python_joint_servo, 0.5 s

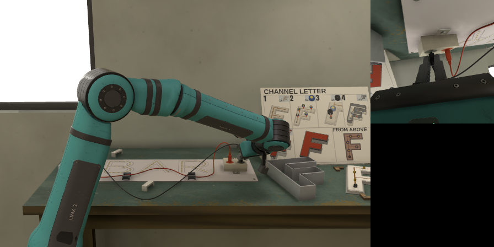R joints 66 15 98 59 76 -108, 528 -592 51, 77 31 -56, -37 93 0, 11. Camera -915 -343 533, 97 -3 -24, -3 -100 0
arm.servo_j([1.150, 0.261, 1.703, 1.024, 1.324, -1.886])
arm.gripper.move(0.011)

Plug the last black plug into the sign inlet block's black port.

arm.servo_j([1.148, 0.270, 1.712, 1.017, 1.314, -1.894])
arm.gripper.move(0.000)
